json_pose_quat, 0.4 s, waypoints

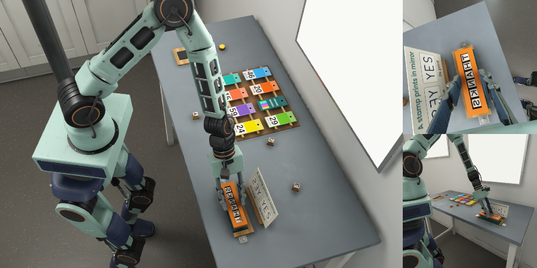R 461 -67 56, 23 -38 -90, -92 -40 -7, 43. Base. Camera 448 -629 1199, -9 57 -82, 99 14 0
{"arm": {"position": [0.461, -0.067, 0.056], "rotation": [0.096, 0.811, -0.540, 0.204], "gripper": 0.043}, "base": [0.000, 0.000, 0.000]}

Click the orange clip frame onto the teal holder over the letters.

{"arm": {"position": [0.460, -0.068, 0.053], "rotation": [0.101, 0.809, -0.539, 0.214], "gripper": 0.032}}
